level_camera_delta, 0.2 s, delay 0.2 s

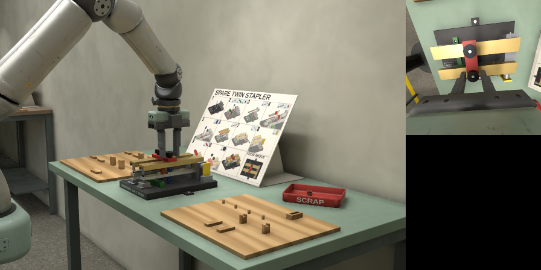R -95 263 1338, 0 100 0, 83 0 56, 34. Base. Camera 373, 0 16 99, 100 0 0

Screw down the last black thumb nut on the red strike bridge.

R500500500500390500500
